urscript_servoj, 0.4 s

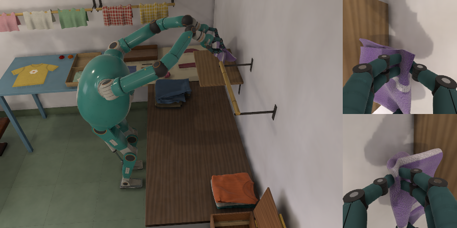R joints 125 34 -64 53 62 -74 -133, 742 -42 1275, 81 5 -59, -59 2 -81, 4, tips 0 -16 145, 12 5 145, -12 5 146. L joints 127 41 -71 60 -115 76 47, 734 96 1274, 80 4 -60, 60 -3 80, 5, tips 0 17 145, 12 -5 145, -12 -5 145. Torso joints 448. Base. Camera 376 -1605 2170, 2 74 -67, 100 -6 -5
servoj([2.1777, 0.5966, -1.1186, 0.9196, 1.0778, -1.2932, -2.3251]) # right
rq_move(247) # right
set_thumb([0.000, -0.016, 0.145]) # right
set_index([0.012, 0.005, 0.145]) # right
set_middle([-0.012, 0.005, 0.146]) # right
servoj([2.2085, 0.7233, -1.2476, 1.0398, -2.0070, 1.3258, 0.8267]) # left
rq_move(245) # left
set_thumb([0.000, 0.017, 0.145]) # left
set_index([0.012, -0.005, 0.145]) # left
set_middle([-0.012, -0.005, 0.145]) # left
set_torso([0.448])
set_base([0.000, 0.000, 0.0000])

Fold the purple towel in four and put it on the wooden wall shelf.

servoj([2.1773, 0.5584, -1.1180, 0.8283, 1.0744, -1.2527, -2.3721]) # right
rq_move(255) # right
set_thumb([0.000, 0.000, 0.138]) # right
set_index([0.012, -0.005, 0.141]) # right
set_middle([-0.012, -0.007, 0.141]) # right
servoj([2.2026, 0.6846, -1.2509, 0.9556, -2.0127, 1.2878, 0.7880]) # left
rq_move(254) # left
set_thumb([0.000, 0.000, 0.137]) # left
set_index([0.012, 0.006, 0.140]) # left
set_middle([-0.012, 0.005, 0.140]) # left
